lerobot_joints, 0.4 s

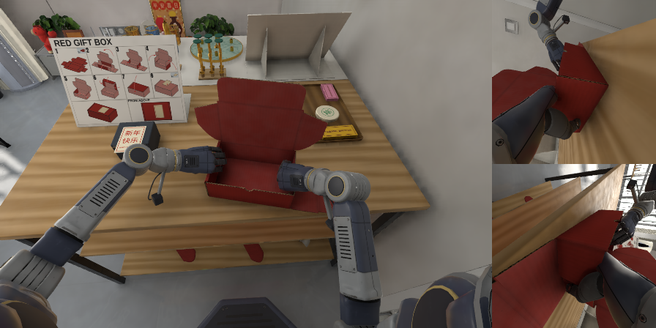R joints 32 4 -29 110 29 -71 -107, 496 -163 26, 73 -22 -65, 10 97 -22, 0, tips 15 35 124, 20 52 126, 5 49 124, -12 46 121, -28 49 109. L joints 51 46 -80 80 101 -51 -110, 543 71 29, 56 -36 -74, 24 93 -26, 4, tips 14 -38 123, 21 -56 124, 3 -59 125, -13 -62 122, -26 -66 110. Torso joints 539. Base. Head -3 52. Camera 105 -2 594, 62 -3 -79, -5 -100 0
{"right_j1.pos": 31.5, "right_j2.pos": 3.7, "right_j3.pos": -28.8, "right_j4.pos": 110.0, "right_j5.pos": 29.2, "right_j6.pos": -71.4, "right_j7.pos": -106.9, "right_grip.pos": 0, "right_thumb_x.pos": 14.8, "right_thumb_y.pos": 35.3, "right_thumb_z.pos": 124.5, "right_index_x.pos": 20.3, "right_index_y.pos": 51.9, "right_index_z.pos": 126.0, "right_middle_x.pos": 5.3, "right_middle_y.pos": 49.3, "right_middle_z.pos": 123.8, "right_ring_x.pos": -12.3, "right_ring_y.pos": 45.9, "right_ring_z.pos": 121.0, "right_little_x.pos": -28.0, "right_little_y.pos": 49.2, "right_little_z.pos": 109.2, "left_j1.pos": 51.0, "left_j2.pos": 46.4, "left_j3.pos": -80.5, "left_j4.pos": 79.7, "left_j5.pos": 101.4, "left_j6.pos": -50.5, "left_j7.pos": -109.8, "left_grip.pos": 4, "left_thumb_x.pos": 14.0, "left_thumb_y.pos": -38.3, "left_thumb_z.pos": 123.0, "left_index_x.pos": 21.4, "left_index_y.pos": -56.0, "left_index_z.pos": 124.1, "left_middle_x.pos": 3.5, "left_middle_y.pos": -59.0, "left_middle_z.pos": 124.6, "left_ring_x.pos": -13.0, "left_ring_y.pos": -61.9, "left_ring_z.pos": 122.0, "left_little_x.pos": -25.7, "left_little_y.pos": -65.8, "left_little_z.pos": 110.0, "t1.pos": 539.5, "forward.pos": 0.0, "left.pos": 0.0, "turn_left.pos": 0.0, "pan.pos": -2.7, "tilt.pos": 52.0}

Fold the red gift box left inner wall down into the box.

{"right_j1.pos": 31.8, "right_j2.pos": 4.7, "right_j3.pos": -28.1, "right_j4.pos": 110.8, "right_j5.pos": 31.3, "right_j6.pos": -73.6, "right_j7.pos": -106.2, "right_grip.pos": 30, "right_thumb_x.pos": 14.8, "right_thumb_y.pos": 19.3, "right_thumb_z.pos": 123.8, "right_index_x.pos": 20.0, "right_index_y.pos": 71.8, "right_index_z.pos": 125.5, "right_middle_x.pos": 4.9, "right_middle_y.pos": 65.4, "right_middle_z.pos": 124.8, "right_ring_x.pos": -12.4, "right_ring_y.pos": 65.8, "right_ring_z.pos": 122.0, "right_little_x.pos": -28.0, "right_little_y.pos": 70.3, "right_little_z.pos": 109.1, "left_j1.pos": 51.2, "left_j2.pos": 44.7, "left_j3.pos": -80.4, "left_j4.pos": 78.9, "left_j5.pos": 101.5, "left_j6.pos": -49.8, "left_j7.pos": -113.0, "left_grip.pos": 0, "left_thumb_x.pos": 19.1, "left_thumb_y.pos": -70.5, "left_thumb_z.pos": 106.2, "left_index_x.pos": 20.4, "left_index_y.pos": -41.9, "left_index_z.pos": 117.5, "left_middle_x.pos": 4.1, "left_middle_y.pos": -50.6, "left_middle_z.pos": 120.9, "left_ring_x.pos": -12.5, "left_ring_y.pos": -55.9, "left_ring_z.pos": 120.1, "left_little_x.pos": -27.7, "left_little_y.pos": -59.9, "left_little_z.pos": 109.2, "t1.pos": 539.1, "forward.pos": -0.1, "left.pos": 0.0, "turn_left.pos": 0.0, "pan.pos": -2.7, "tilt.pos": 52.0}
